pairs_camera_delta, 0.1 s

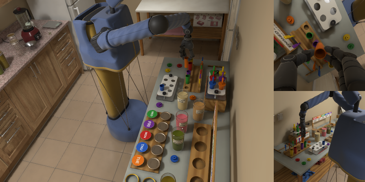R 422 -279 1945, 11 73 67, -58 -50 64, 27, tips 0 -25 176, 15 24 178, -15 24 178. Base. Camera 1397, -11 -73 -68

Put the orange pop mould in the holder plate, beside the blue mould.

position x=-33 y=+36 z=-24 rotation rx=+0.9 ry=+3.3 rz=+3.7 grip=-14 thumb thumb_x=+0 thumb_y=+12 thumb_z=-4 index index_x=+0 index_y=-10 index_z=-3 middle middle_x=+0 middle_y=-11 middle_z=-3 | base forward=+0 left=+0 turn_left=+0.0
